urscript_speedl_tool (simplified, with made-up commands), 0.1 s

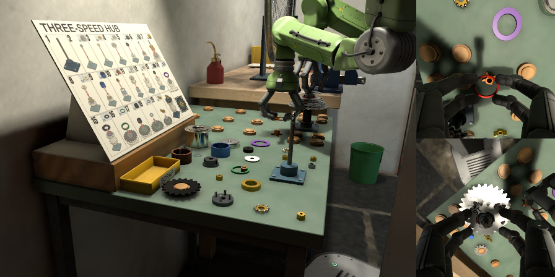R 328 176 1112, 0 100 0, -82 0 -58, 45, tips 18 -30 146, 18 31 147, -18 31 147, -18 -32 147. L 222 259 1023, 0 100 0, -94 0 34, 23, tips 18 21 130, 18 -19 130, -18 -17 130, -18 19 130. Base. Camera 1111, 0 30 95, 100 -1 0

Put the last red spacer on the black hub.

right: speedl(in_tool([0.001, -0.001, 0.016, 0.00, 0.00, 0.00]), a=5)
right: rq_move(194)
right: set_thumb([0.000, 0.000, 0.000])
right: set_index([0.000, 0.000, 0.000])
right: set_middle([0.000, 0.000, 0.000])
right: set_ring([0.000, 0.000, 0.000])
left: speedl(in_tool([0.000, 0.000, 0.000, 0.00, 0.00, 0.00]), a=5)
left: rq_move(237)
left: set_thumb([0.000, 0.000, 0.000])
left: set_index([0.000, 0.000, 0.000])
left: set_middle([0.000, 0.000, 0.000])
left: set_ring([0.000, 0.000, 0.000])
set_base([0.000, 0.000, 0.00])
